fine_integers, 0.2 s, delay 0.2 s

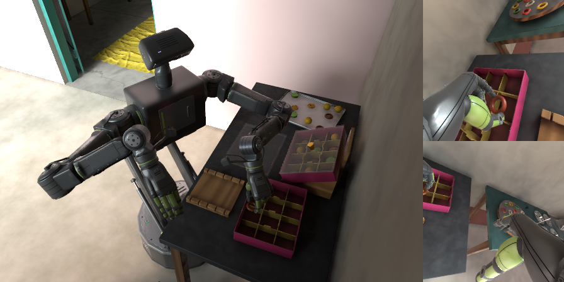R 424 -252 237, 0 0 -100, 100 0 0, 96, tips 15 -12 123, 21 106 124, 4 106 125, -13 107 122, -28 104 102. L 530 20 85, -2 -7 -100, -96 26 0, 21, tips 15 -21 125, 15 -71 125, 6 -44 66, -10 -41 60, -21 -40 54. Base. Camera 985 -504 1053, -58 44 -69, 61 79 -2
42421,-25191,23700,-22194,-22182,8,9600,1494,-1204,12306,2111,10566,12424,394,10634,12532,-1255,10669,12162,-2815,10436,10223,53022,1964,8525,18701,-24485,661,2133,1543,-2075,12474,1524,-7064,12538,637,-4352,6639,-964,-4076,5959,-2126,-4018,5377,0,0,0

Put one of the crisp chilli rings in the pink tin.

42377,-25131,23730,-22201,-22189,20,9600,1492,-1200,12307,2112,10562,12425,393,10631,12533,-1256,10666,12164,-2815,10434,10224,53245,1493,7713,18802,-24452,797,638,1608,-2803,12370,1591,-6433,12428,635,-4353,6629,-975,-4096,5943,-2087,-4016,5366,3,-8,2
